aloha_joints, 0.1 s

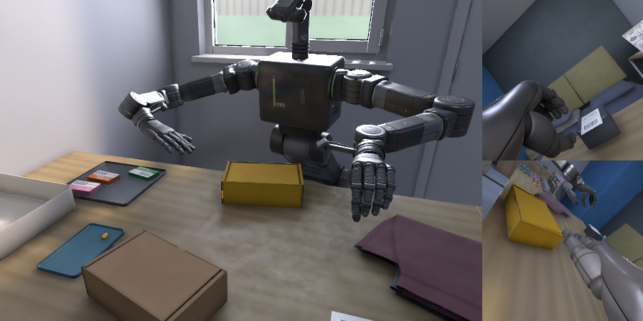R joints 71 53 -57 83 123 -70 -64, 524 -202 891, 4 34 -94, 11 93 34, 29, tips 55 104 74, 26 142 99, 4 153 102, -18 145 97, -40 123 85. L joints 90 66 -88 98 2 -47 90, 673 410 981, 70 19 -69, -67 -18 -72, 31, tips 15 -24 125, 21 -70 125, 4 -70 125, -13 -71 121, -28 -72 109. Torso joints 210. Base. Camera 1251 525 1321, -77 -50 -40, -54 84 0
[1.567, 1.151, -1.536, 1.711, 0.028, -0.821, 1.566, 0.32, 0.015, -0.024, 0.125, 0.021, -0.070, 0.125, 0.004, -0.070, 0.125, -0.013, -0.071, 0.121, -0.028, -0.072, 0.109, 1.233, 0.926, -1.002, 1.457, 2.149, -1.216, -1.124, 0.30, 0.055, 0.104, 0.074, 0.026, 0.142, 0.099, 0.004, 0.153, 0.102, -0.018, 0.145, 0.097, -0.040, 0.123, 0.085, 0.210, 0.000, 0.000, 0.000]

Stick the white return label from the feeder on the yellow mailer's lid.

[1.563, 1.145, -1.537, 1.696, 0.027, -0.812, 1.569, 0.33, 0.015, -0.024, 0.125, 0.021, -0.070, 0.125, 0.004, -0.069, 0.125, -0.013, -0.070, 0.121, -0.028, -0.072, 0.109, 1.236, 0.916, -1.006, 1.446, 2.145, -1.218, -1.123, 0.30, 0.055, 0.104, 0.074, 0.027, 0.144, 0.096, 0.005, 0.153, 0.102, -0.018, 0.145, 0.097, -0.040, 0.123, 0.085, 0.210, 0.000, 0.000, 0.000]
